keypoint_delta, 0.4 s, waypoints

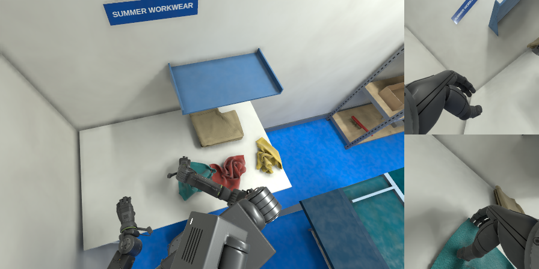R -50 1191 407, 0 100 0, -5 0 100, 60, tips 12 4 105, 18 75 105, 3 76 105, -11 76 102, -23 75 92. L -273 1013 167, -20 83 52, 29 56 -78, 27, tips 12 -19 104, 17 -59 105, 3 -59 106, -10 -60 102, -23 -61 92. Base. Camera 1214, 5 88 47, 100 -6 0

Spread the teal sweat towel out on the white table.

R500513500501501496500500505t500500500i500501500m499501500r501499500l499503499 L500500500499498504501503497t500501501i500500500m500500500r500501500l499500500 B500500500
